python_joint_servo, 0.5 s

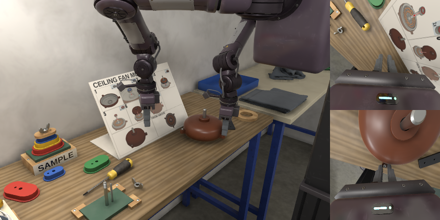R joints 75 18 -125 107 -55 -25 -30, 289 -64 53, 0 0 -100, 43 -90 0, 13. L joints 91 41 -123 98 -58 -4 20, 453 208 132, 0 -1 -100, 81 -59 1, 13. Torso joints 924. Base. Camera -215 796 577, 64 -65 -41, -71 -70 1
right.servo_j([1.309, 0.318, -2.188, 1.869, -0.952, -0.439, -0.526])
right.gripper.move(0.013)
left.servo_j([1.588, 0.710, -2.139, 1.717, -1.009, -0.068, 0.356])
left.gripper.move(0.013)
torso.move(0.924)
base.move(0.000, 0.000, 0.000)

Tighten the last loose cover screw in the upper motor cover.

right.servo_j([1.190, 0.378, -2.039, 1.847, -1.059, -0.503, 0.244])
left.servo_j([1.592, 0.713, -2.138, 1.722, -1.012, -0.067, 0.358])
torso.move(0.923)
